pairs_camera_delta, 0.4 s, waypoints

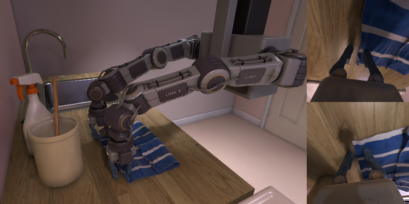R -200 125 762, -3 92 40, 88 -16 44, 22. L -93 205 588, -3 92 39, 88 -16 44, 22. Base. Camera 440, 3 -92 -39

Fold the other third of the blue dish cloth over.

R: position x=+0 y=+4 z=+2 rotation rx=-0.1 ry=+0.0 rz=+0.1 grip=-22 | L: position x=+0 y=+6 z=+2 rotation rx=+0.0 ry=+0.0 rz=+0.1 grip=-22 | base forward=+0 left=+0 turn_left=+0.0
